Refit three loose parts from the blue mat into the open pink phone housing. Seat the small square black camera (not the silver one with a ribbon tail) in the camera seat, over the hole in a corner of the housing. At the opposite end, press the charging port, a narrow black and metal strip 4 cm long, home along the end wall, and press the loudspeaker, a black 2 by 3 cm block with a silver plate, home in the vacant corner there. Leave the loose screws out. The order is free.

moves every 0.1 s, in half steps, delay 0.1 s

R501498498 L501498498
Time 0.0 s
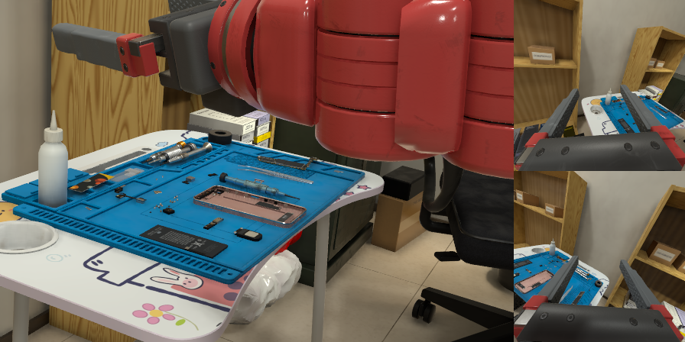C518 R542516520400507504502479598080e639493481 L475513381438507578575476562080e563504348

R503502499 L501502498
R503514499e500516500 L501514498e500516500
R503532499e500534500 L501532498e500534500
R502552501e497552501 L501550498e500552500
R500566500e496564500 L500566500e500560500
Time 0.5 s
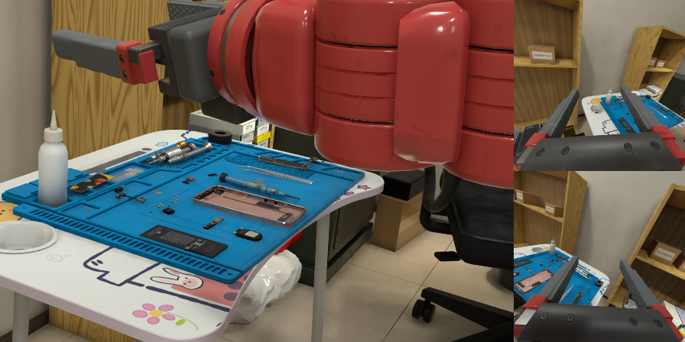C518 R542518520400507504502479598080e639495481 L475515381438507578575476562080e562505348

R500568500e494566499 L500568500e500562500
R501564498e496564500 L502564501e500562500
R503560499e500560500 L503560499e500560500
R503558499e500560500 L503558499e500560500
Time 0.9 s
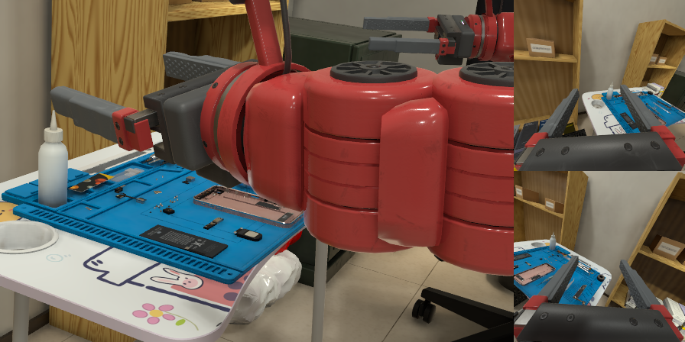C518 R542528521400507504502479598080e638504481 L475525381438507578575476562080e562514348

R503558499e500560500 L501558498e500560500
R501556498e500560500 L501556498e500560500
R501550498e503556502 L501548498e500558500
R501534498e506544501 L503534499e502548501
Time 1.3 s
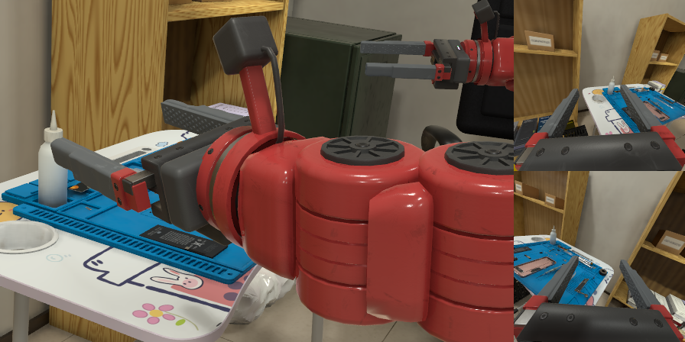C518 R542537521400507504502479598080e639513481 L475534381438507578575476562080e562523348

hold
hold
hold
hold
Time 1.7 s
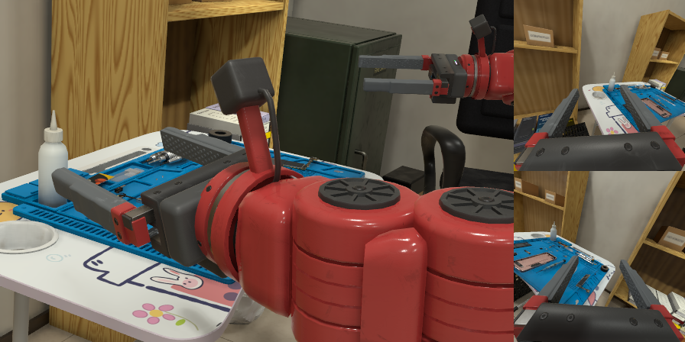C518 R543542521400507504503479598080e640519481 L475539381438507578575476562080e563529348

L505506519497498498468
L511516544491494495500
L521530579483490490500
L530540608475486488500
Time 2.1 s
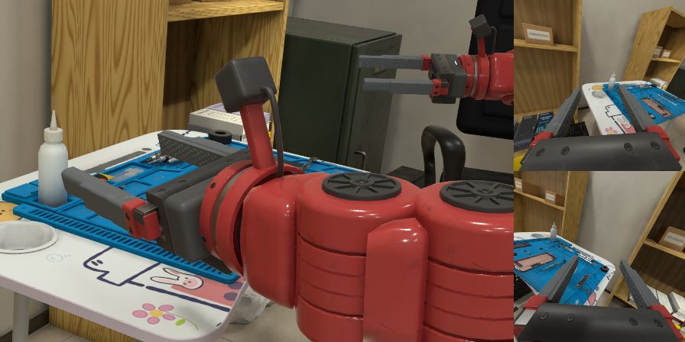C518 R542542520400507504502479598080e639519481 L476540384437510577574477563065e564530350

L536550625470484485500
L539552632468482484500
L541554633468482484500
L542558631468480484500
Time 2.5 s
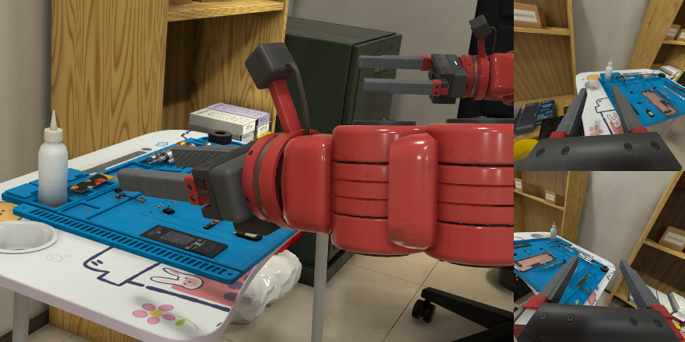C518 R542542521400507504503479598080e639519481 L481548403433527569567481572048e574529364

L539558627469482486500
L542564626471482486500
L540566625471484486500
L542570626473484487500
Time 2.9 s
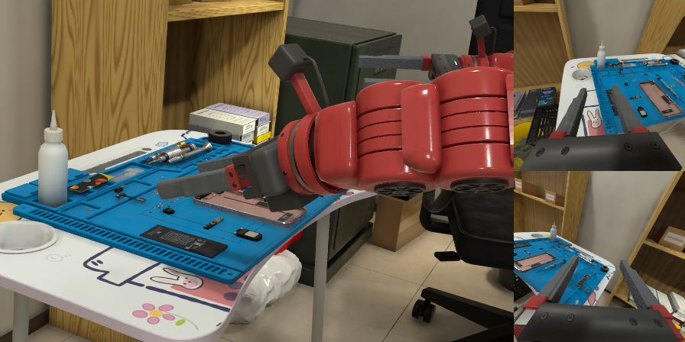C518 R542542521400507504502479598080e639519481 L486557422429542557558488581048e583525381

L544574627473486487500
L545574626474488485500
L538562613478490487500
L528544591482492492500
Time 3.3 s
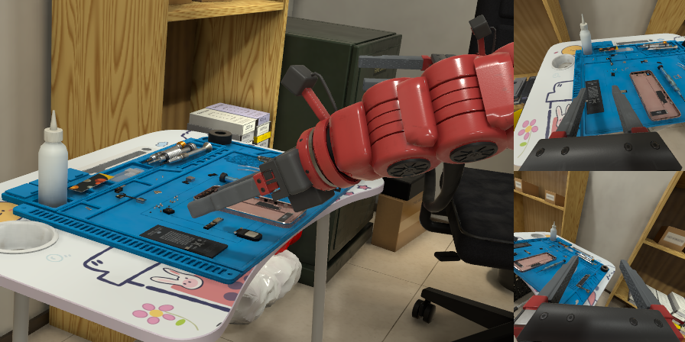C518 R542542521400507504503479598080e639519481 L492570440429555544550496586048e587516401

L514522559
L505508531
hold
L499498502
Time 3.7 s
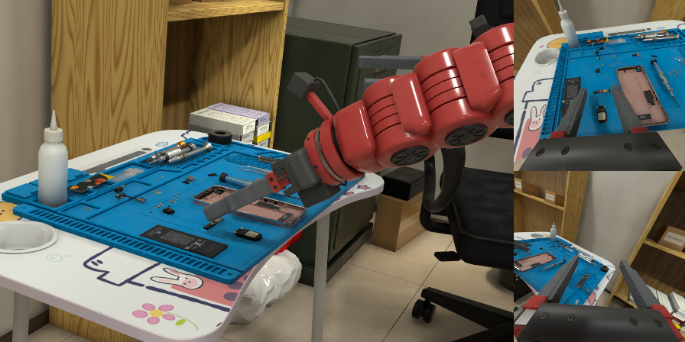C518 R543542521400507504503479598080e639519481 L495574451430560538548500588048e585509413

hold
hold
L493506505500498500500
L487514511500496500500
L483520513501494498500
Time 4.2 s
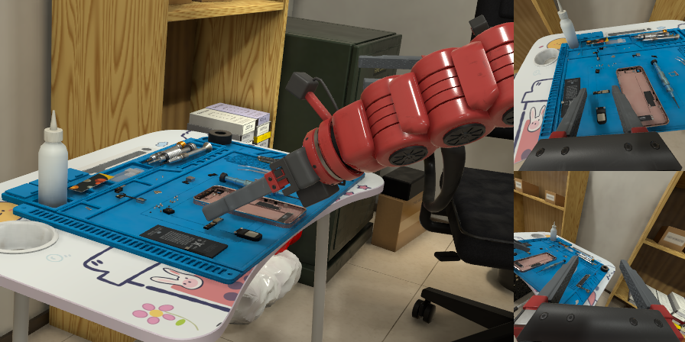C518 R542542521400507504502479598080e639519481 L494574451429560538547500588048e585509413

L486524513
L490520506
L496518502
hold
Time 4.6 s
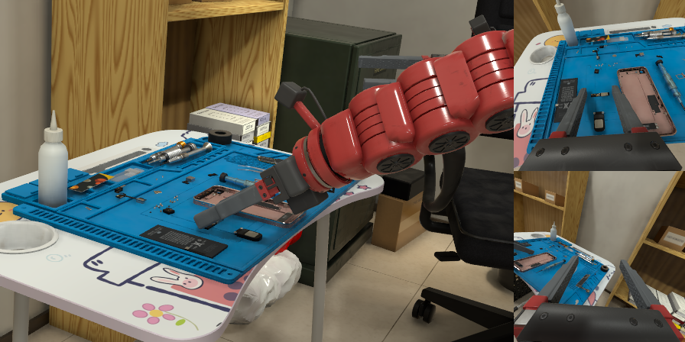C518 R542542521400507504502479598080e639519481 L492578453429560536545500589048e581510415

hold
L501502498500500500500
L500502500500500500484
hold
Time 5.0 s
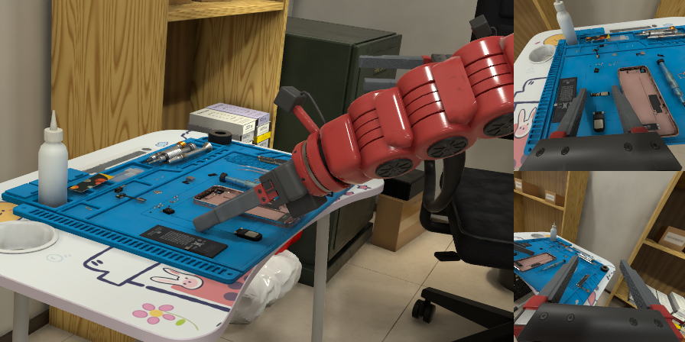C518 R543542521400507504502479598080e639519481 L492579453429560536545500589048e581511415

hold
hold
hold
L501502498500500500493
hold
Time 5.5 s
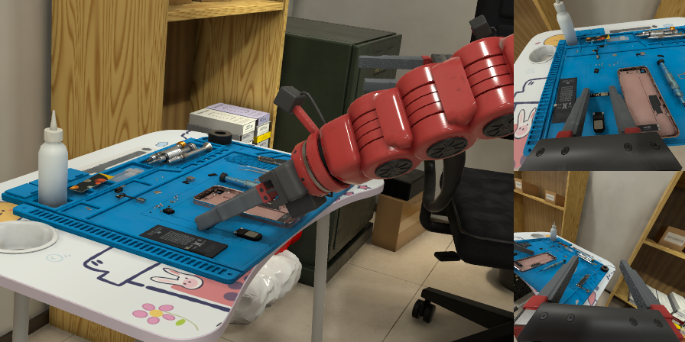C518 R543542521400507504502479598080e639519481 L492579453428560536545500589037e580511415

L501502498500500500504
hold
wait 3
L504490500
L512478503
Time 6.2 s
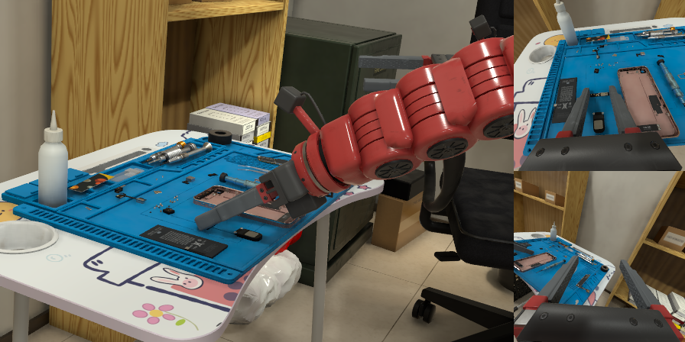C518 R543542521400507504502479598080e639519481 L492579453428559536545500589037e581511414

L532466509
L556458514500498500500
L585468524500496500500
L605482531500494500500
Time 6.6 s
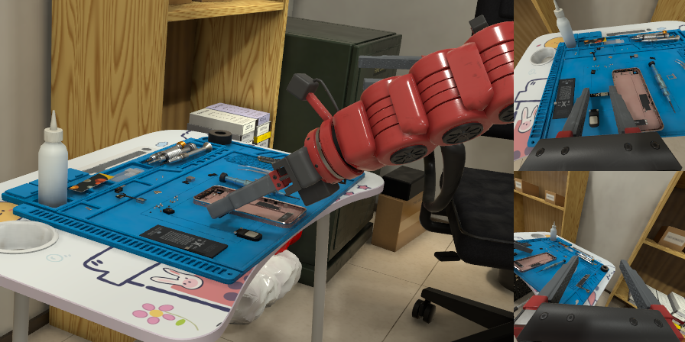C518 R542542521400507504502479598080e639519481 L496574455428560536545500589037e584507416

L605500531
L590508525
L570514520
L546514513
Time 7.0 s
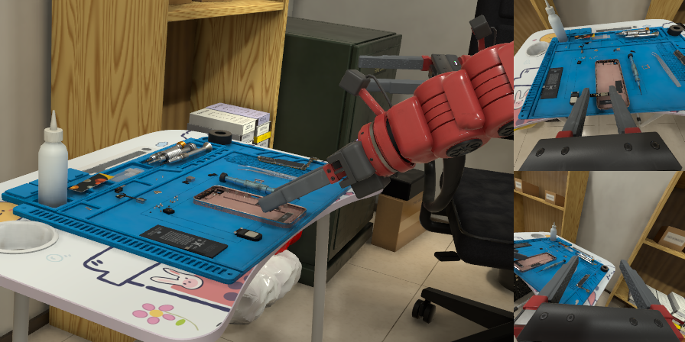C518 R543542521400507504502479598080e639519481 L511574459428560534543500590037e595503418

L527510509
hold
hold
hold
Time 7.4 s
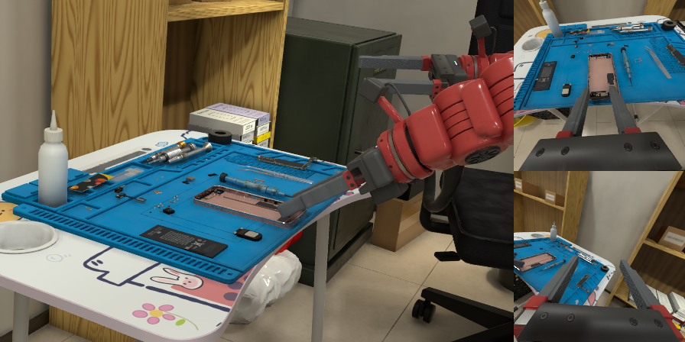C518 R542542521400507504502479598080e639519481 L516576461428560534543500590037e599504418

hold
hold
L500496496
hold
hold
L499496497
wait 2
L501502498
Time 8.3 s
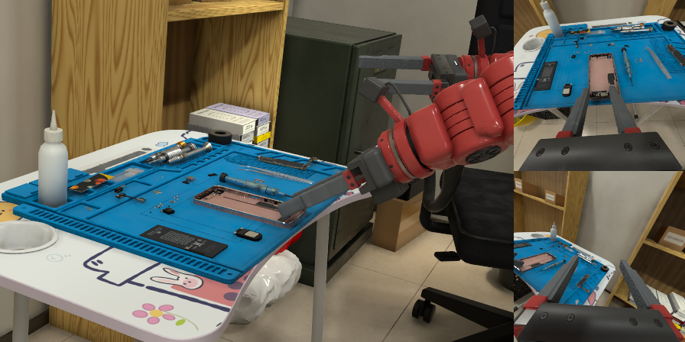C518 R542542521400507504502479598080e639519481 L516575460428560534543500590037e599504417

L501504498
L500506500
L498504499502498501510
L498502499502498501504
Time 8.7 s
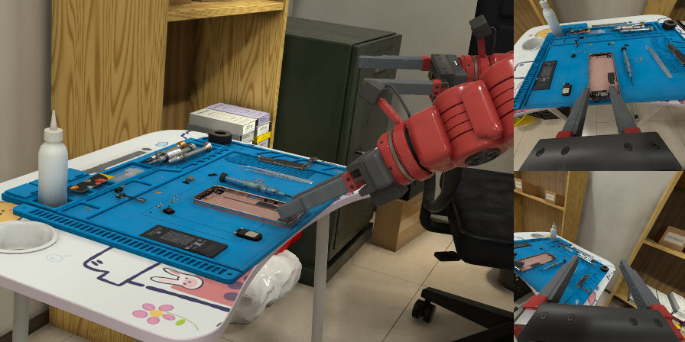C518 R542542521400507504502479598080e639519481 L516576461428560534543500590037e599504417

hold
L501498498500500500500
hold
hold
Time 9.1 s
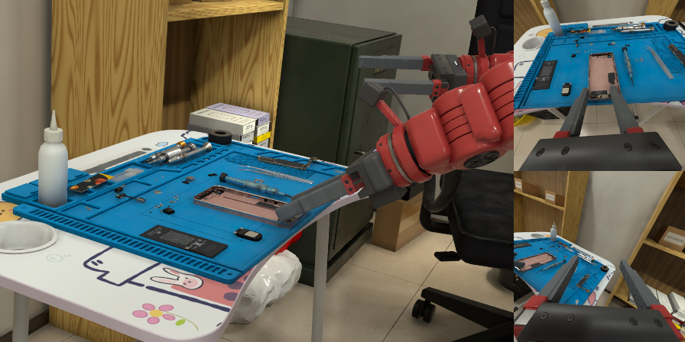C518 R542542521400507504502479598080e639519481 L516577461427559534542500591041e599505417

hold
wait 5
Le502506492
hold
L501498498
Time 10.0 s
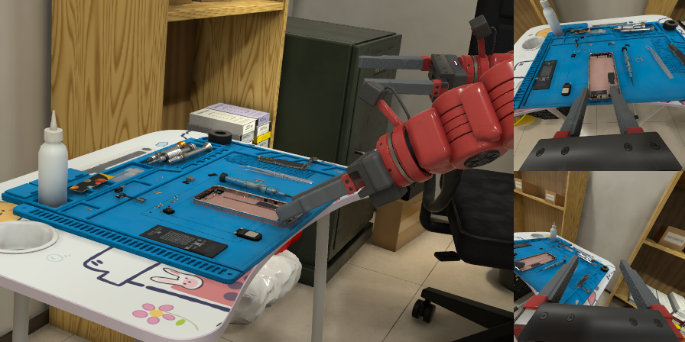C518 R542542521400507504502479598080e639519481 L516577461427560534542500591041e599505417

Le502510489
hold
Le501516487
hold
